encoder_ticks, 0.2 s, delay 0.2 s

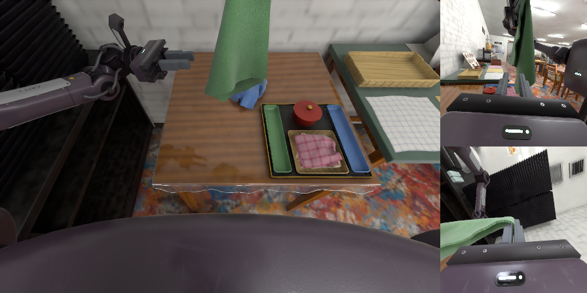R joints 130 64 -114 108 15 47 -135, 465 -55 1213, 0 100 0, 26 0 96, 3. L joints 85 54 -105 88 39 68 -73, 506 79 993, -23 -96 17, -97 23 1, 22. Torso joints 557. Base. Head 0 60. Camera 122 0 1251, 50 0 -87, 0 -100 0
3533,2777,752,3277,2216,2581,508,3,3012,2662,849,3054,2492,2822,1221,22,557,0,0,2048,2048,2730

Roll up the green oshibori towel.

3533,2778,752,3278,2216,2581,507,4,2999,2633,868,3026,2493,2827,1232,22,557,0,0,2048,2048,2730
